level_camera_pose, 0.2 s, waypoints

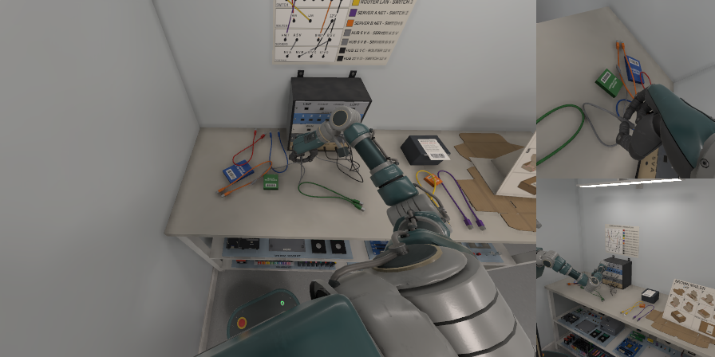R 122 555 468, -1 100 9, -100 -1 -3, 0, tips 18 36 106, 19 55 107, 6 45 63, -10 43 56, -22 42 51. Base. Camera 633, 0 82 57, 100 0 0
R531639367499600509400499497000t500500500i500500500m500500500r500500500l500500500 B500500500

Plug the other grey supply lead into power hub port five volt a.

R532646369499600508401500488000t501506498i501493495
